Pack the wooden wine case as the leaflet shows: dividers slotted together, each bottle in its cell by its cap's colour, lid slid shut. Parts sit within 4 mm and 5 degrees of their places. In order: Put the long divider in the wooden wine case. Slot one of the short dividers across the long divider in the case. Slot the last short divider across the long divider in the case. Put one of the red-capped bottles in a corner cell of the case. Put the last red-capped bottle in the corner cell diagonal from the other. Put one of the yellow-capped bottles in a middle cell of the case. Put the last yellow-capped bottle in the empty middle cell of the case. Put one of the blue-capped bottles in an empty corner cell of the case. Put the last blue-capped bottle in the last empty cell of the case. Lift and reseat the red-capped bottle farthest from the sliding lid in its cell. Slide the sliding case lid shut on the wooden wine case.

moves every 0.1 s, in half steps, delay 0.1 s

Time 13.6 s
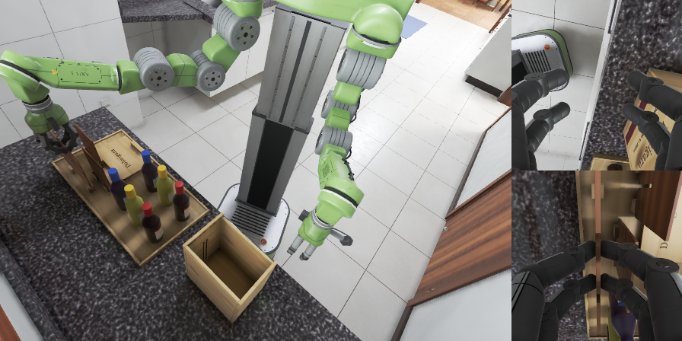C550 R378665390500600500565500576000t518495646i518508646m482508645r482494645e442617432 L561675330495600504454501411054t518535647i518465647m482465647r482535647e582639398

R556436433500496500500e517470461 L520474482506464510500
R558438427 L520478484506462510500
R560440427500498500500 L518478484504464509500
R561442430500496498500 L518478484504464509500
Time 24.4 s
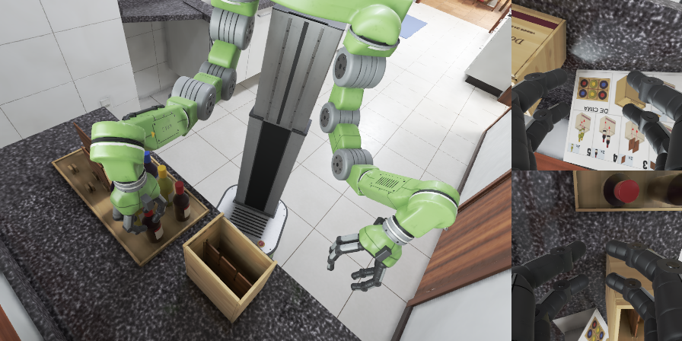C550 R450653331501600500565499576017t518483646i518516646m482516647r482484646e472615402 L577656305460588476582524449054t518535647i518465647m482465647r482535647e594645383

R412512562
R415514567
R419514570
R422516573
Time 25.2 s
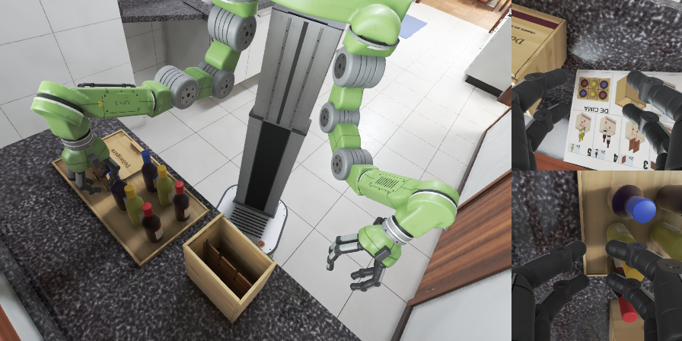C550 R415660360501600500565500576017t518483646i518516646m482516647r482484646e459622420 L577656305460588476582524449054t518535647i518465647m482465647r482535647e594645383

R442528585
R445530588
R448532587500500500500
R452532584
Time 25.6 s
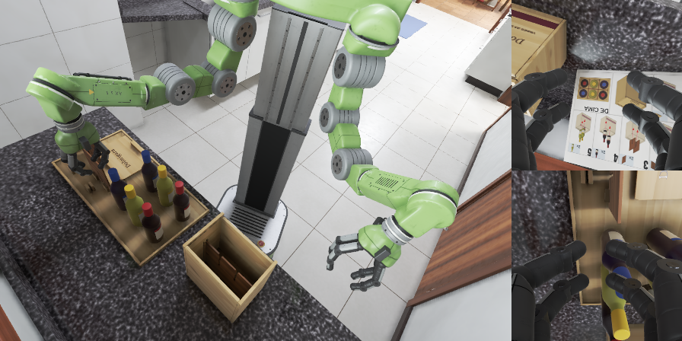C550 R402667378500600500566500575017t518483646i518516646m482516647r482484646e456627430 L577656305460588476582524449054t518535647i518465647m482465647r482535647e594645383

R458532577
R471526557
R481518537
R492510519
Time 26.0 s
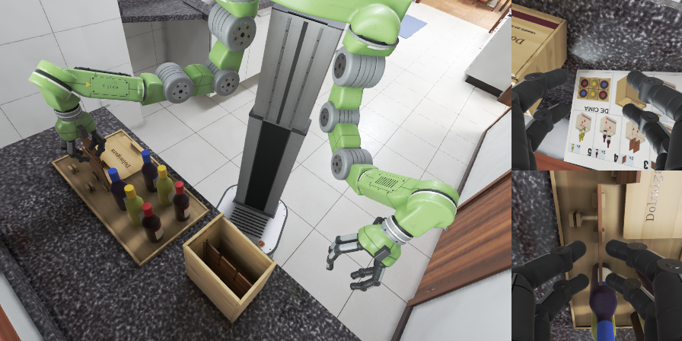C550 R394673392501600500566500575017t518483646i518516646m482516647r482484646e454631436 L577655305460588476582524449054t518535647i518465647m482465647r482535647e594645383

Re507474506
Re507470504 Le500502498
hold
hold
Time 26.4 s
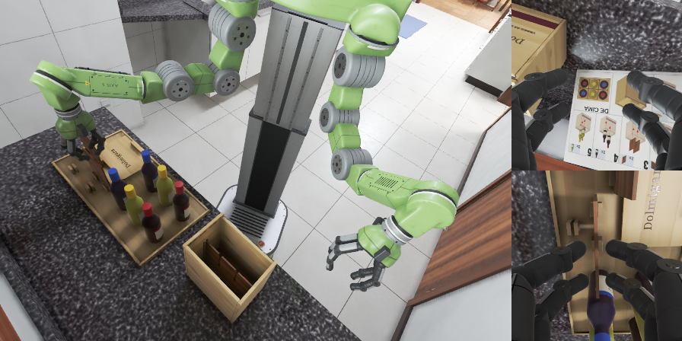C550 R393674393500600500566500576017t518483646i518516646m482516647r482484646e455628437 L577655305460588476582524449054t518535647i518465647m482465647r482535647e594645383

hold
hold
hold
R502498500
R502498498
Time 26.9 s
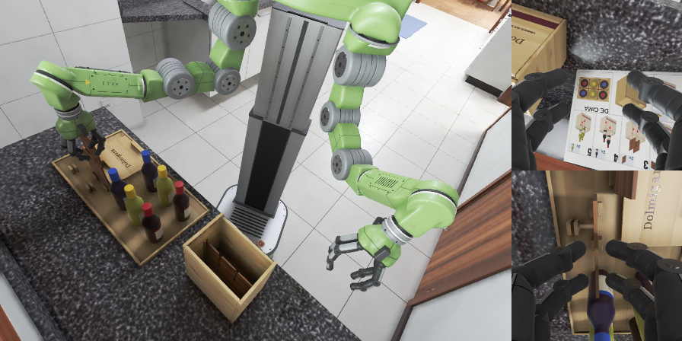C550 R393674393500600500566500575017t518483646i518516646m482516647r482484646e455628437 L577656305460588476582524449054t518535647i518465647m482465647r482535647e594645383

hold
hold
hold
R502514502
R502530502
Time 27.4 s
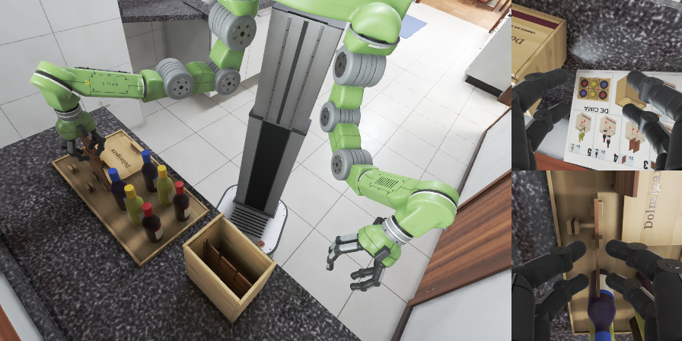C550 R393674393500600500566500575017t518483646i518516646m482516647r482484646e455628437 L577656305460588476582524449054t518535647i518465647m482465647r482535647e594645383

R503536503
R502528502
R502516502
hold
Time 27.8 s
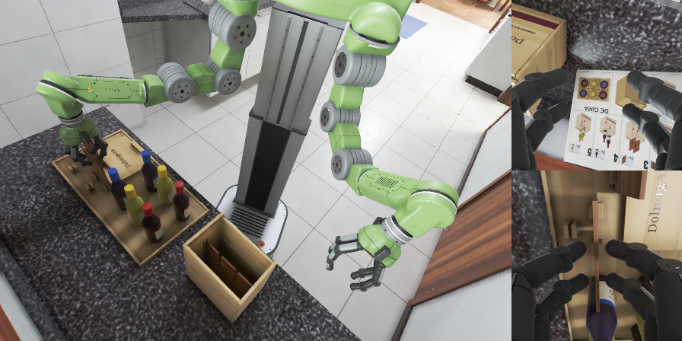C550 R394681393501600500566499575017t518483646i518516646m482516647r482484646e455632437 L577656305460588476582524449054t518535647i518465647m482465647r482535647e594645383

hold
hold
Rt500505500i500496500m500494499r500504500
hold
Rt500505500i500496500m500494500r500504500
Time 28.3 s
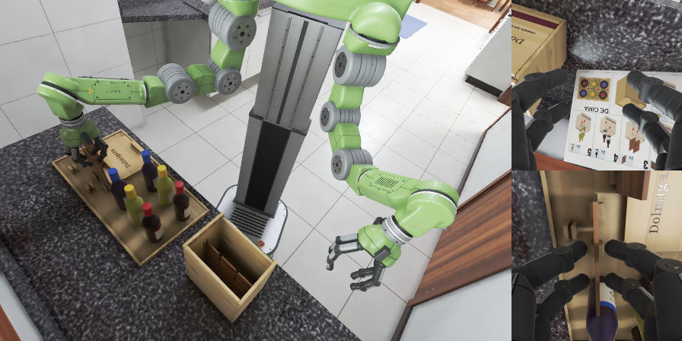C550 R393681393500600500566500575013t518486647i518515646m482514647r482486646e455632437 L577656305460588476582524449054t518535647i518465647m482465647r482535647e594645383

Rt500505500i500495500m500496500r500504500
Rt500505500m500496500r500504500
Rt500505500i500495500m500495500r500505500
Rt500501500i500495500m500499500r500505500
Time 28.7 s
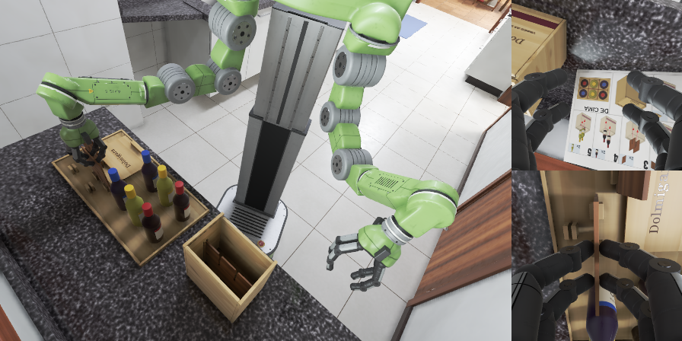C550 R393681393500600500566500575003t518492647i518510647m482509647r482490646e455632437 L577656305460588476582524449054t518535647i518465647m482465647r482535647e594645383

Rt500501500i500499500m500499500r500501500
R502500502t500510495i500487493m500486493r500513494
Rt500519489i500475485m500473484r500525485
Rt500525485i500467478m500466477r500533478
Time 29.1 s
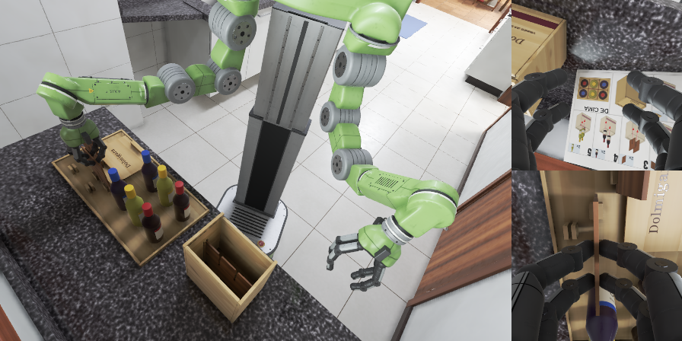C550 R393681393500600500566500575000t518493646i518508646m482507646r482493646e455632437 L577656305460588476582524449054t518535647i518465647m482465647r482535647e594645383

Rm500467478r500532479
R502484502r500531480
R502460502t500523486
R502430500
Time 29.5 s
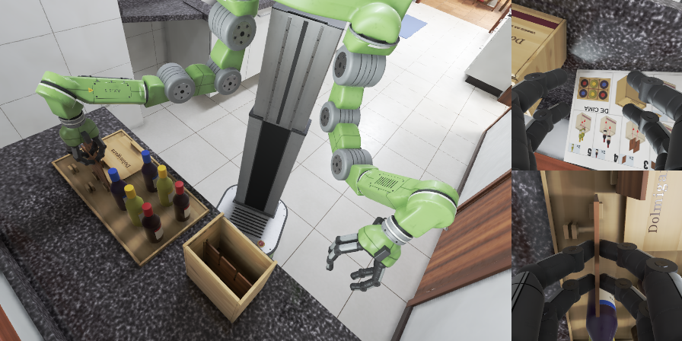C550 R393678393500600500566500576000t518494646i518507646m482507646r482493646e455630437 L577656305460588476583524449054t518535647i518465647m482465647r482535647e594645383

R502406500
R506394493500498500500
R510394476500492500500
R517406453500486500500e488440464
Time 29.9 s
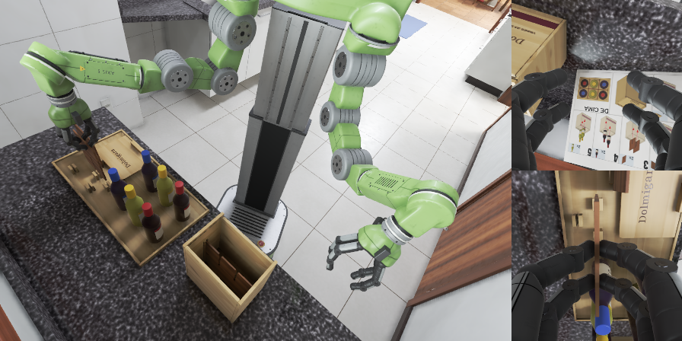C550 R394657391500600500564500577000t518494646i518507646m482507646r482493646e454617435 L577655305460588476582524449054t518535647i518465647m482465647r482535647e594645383

R523424427500478500500
R529440410500474500500
R534448405500472500500e494460437
R540452406500470500500e498466436 Le500502498
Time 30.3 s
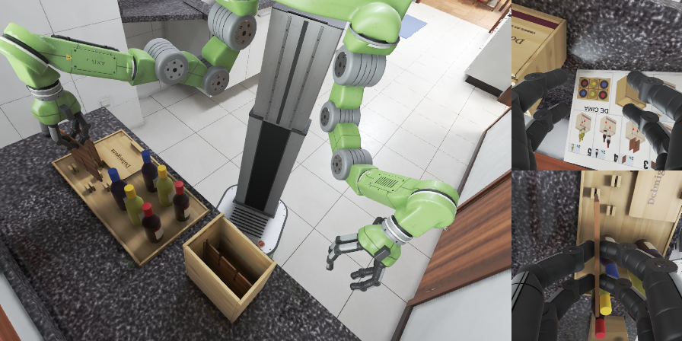C550 R399644375500600500551500586000t518494646i518507646m482507646r482493646e452608427 L577656305460588476583524449054t518535647i518465647m482465647r482535647e594645383

R545454410498470500500
R552456413498470500500
R560458417498468502500
R569462421498468502500
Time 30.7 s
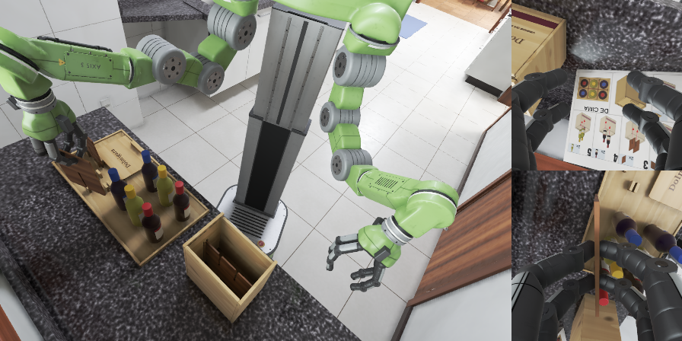C550 R410634353500600501527499596000t518494646i518507646m482507646r482493646e454597411 L577656305460588476583523449054t518535647i518465647m482465647r482535647e594645383

R576466425498468500500e526476448 Le499502496
R583468431498468500500e531480452 Le499504496
R588472438498468500500
R593474443498468500500
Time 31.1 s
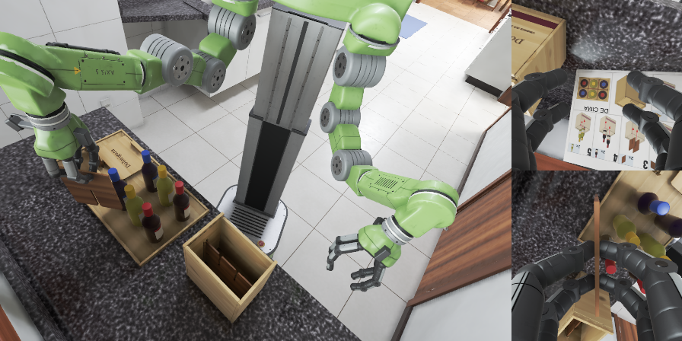C550 R428628337500600501504499600000t518494646i518507646m482507646r482493646e462591402 L577656305460588476583524449054t518535647i518465647m482465647r482535647e594645383

R595476450500468500500
R600478455500468500500
R603480460498468500500
R604484464498468500500
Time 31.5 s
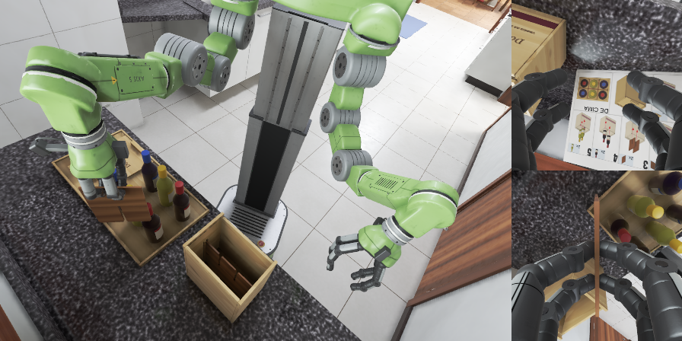C550 R449623326500600501479499598000t518494646i518507646m482507646r482493646e472586396 L577656305460588476583524449054t518535647i518465647m482465647r482535647e594645383

R604486468498468500500e549500472
R605490470500468500500
R607494473500470498500
R608496475498470498500
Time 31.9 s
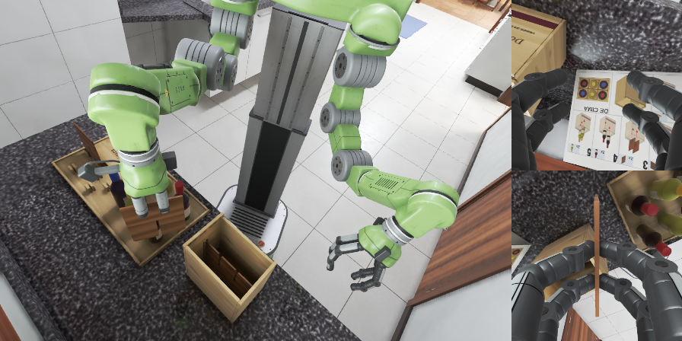C550 R469621319499600501460499591000t518494646i518507646m482507646r482493646e481585392 L577656305460588476582524449054t518535647i518465647m482465647r482535647e594645383

R608500477498468500500
R609502480498468500500
R609506482498470500500
R604508483500472500500
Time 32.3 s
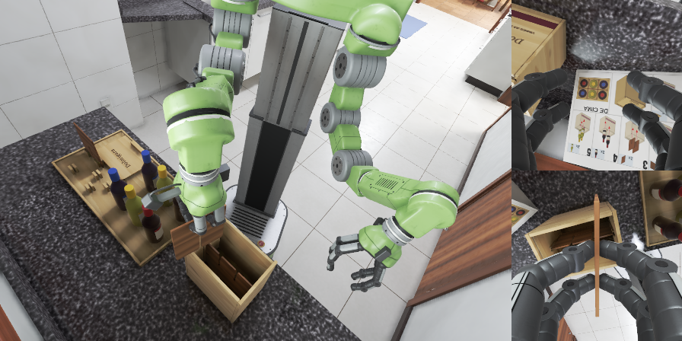C550 R496622313499600500437499578000t518494646i518507646m482507646r482493646e496584386 L577656305460588476582524449054t518535647i518465647m482465647r482535647e594645383

R600508484500472498500
R581512488498476498500
R553518493498484500500
R525516499498492500500
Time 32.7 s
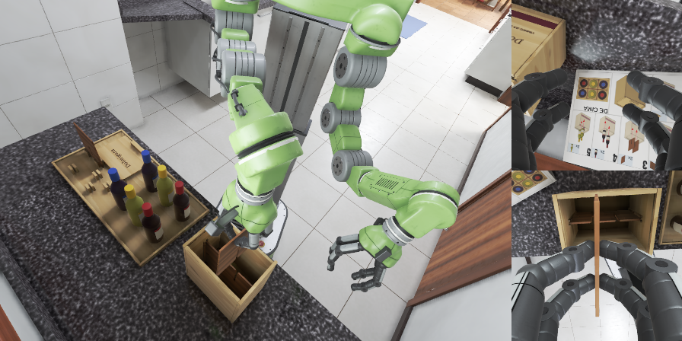C550 R514625309499600501425499566000t518494646i518507646m482507646r482493646e505583383 L577656305460588476582524449054t518535647i518465647m482465647r482535647e594645383

hold
R496502507
R496500507
hold
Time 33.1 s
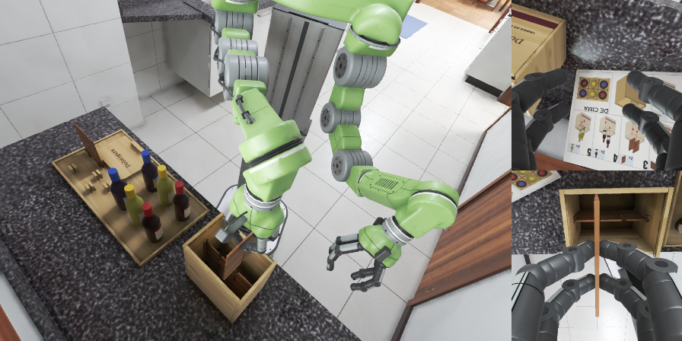C550 R515627309500600500424499565000t518494646i518507646m482507646r482493646e506585383 L577656305460588476582524449054t518535647i518465647m482465647r482535647e594645383

hold
R498512510500498500500
R496526509
R494540509500498500500
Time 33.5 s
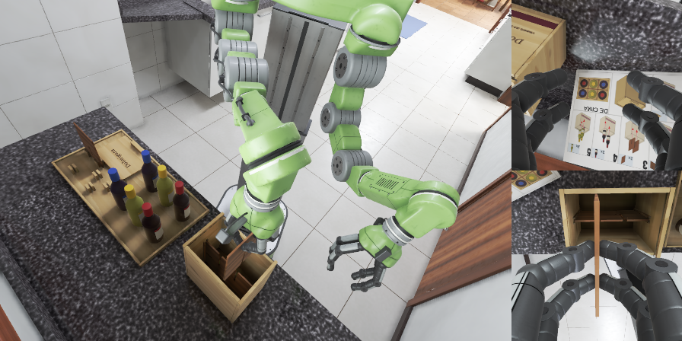C550 R515629309500600500424499564000t518494646i518507646m482507646r482493646e506587383 L577656305460588476582524449054t518535647i518465647m482465647r482535647e594645383

R496548507
R498562508t500522487m500468480
R498570508
R498564508
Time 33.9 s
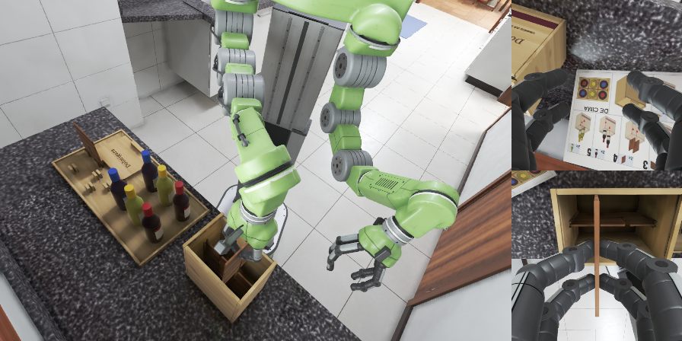C550 R515642309500600500423499564000t519494646i518507646m482507646r482493646e505599383 L577656305460588476582524449054t518535647i518465647m482465647r482535647e594645383

R499556506
R499566506
R499578506
R497570505
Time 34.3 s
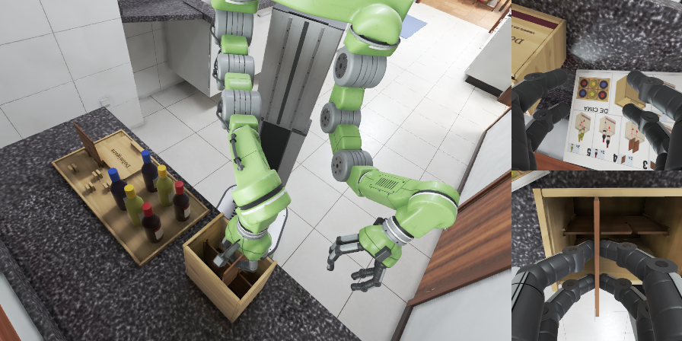C550 R515657309500600501423499564000t519494646i518507646m482507646r482493646e505610384 L577656305460588476582524449054t518535647i518465647m482465647r482535647e594645383

R497560505
R499562506
R499568506
R499566506
